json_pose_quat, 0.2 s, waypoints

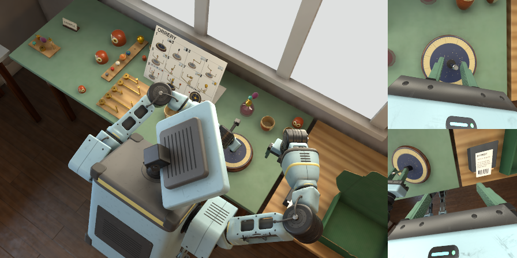R 447 -339 301, -1 0 -100, 0 -100 0, 110. L 511 -110 116, 44 -13 -89, -28 -96 0, 40. Base. Camera -227 -344 1635, 40 25 -88, 55 -83 2
{"right": {"position": [0.447, -0.339, 0.301], "rotation": [0.000, -1.000, 0.001, 0.007], "gripper": 0.110}, "left": {"position": [0.511, -0.110, 0.116], "rotation": [0.032, 0.962, -0.138, 0.233], "gripper": 0.040}, "base": [0.000, 0.000, 0.000]}

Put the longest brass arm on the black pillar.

{"right": {"position": [0.447, -0.339, 0.302]}, "left": {"position": [0.509, -0.105, 0.169], "rotation": [0.031, 0.963, -0.134, 0.232]}}
